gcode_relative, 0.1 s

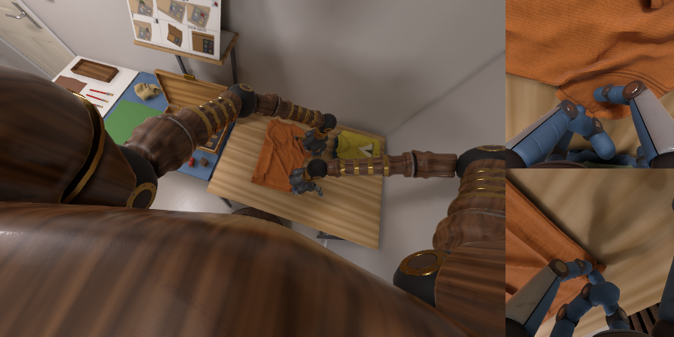R 395 -131 28, 0 8 -100, -100 2 0, 1, tips 0 -8 178, 140 0 161, -2 12 179, 26 0 113. L 644 -165 19, 4 -3 -100, 49 87 -1, 26, tips 0 22 176, -26 0 114, 0 -24 178, -141 0 161. Base. Head 18 69. Camera 91 15 933, 34 11 -93, 31 -95 0

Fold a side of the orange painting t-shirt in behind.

T1 G91 G1 X0.0 Y0.0 Z0.0 A0.0 B0.0 C0.0 S0.0
T2 G91 G1 X-0.6 Y-0.2 Z-1.2 A0.0 B0.0 C0.0 S27.3
